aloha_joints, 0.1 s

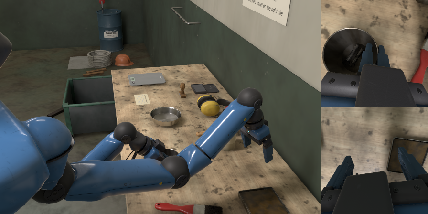R joints 27 66 64 0 -113 0, 686 -525 148, 28 -14 -95, -45 -89 0, 94. L joints -48 38 97 -3 -90 3, 529 -271 70, 51 -49 -71, -69 -72 0, 12. Torso joints 531. Camera -264 -784 812, 72 51 -47, 57 -82 0
[-0.844, 0.665, 1.685, -0.057, -1.567, 0.052, 0.13, 0.471, 1.154, 1.126, 0.001, -1.966, 0.000, 1.00, 0.531]

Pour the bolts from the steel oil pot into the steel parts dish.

[-0.844, 0.670, 1.687, -0.057, -1.573, 0.051, 0.01, 0.471, 1.154, 1.126, 0.001, -1.966, 0.000, 1.00, 0.531]
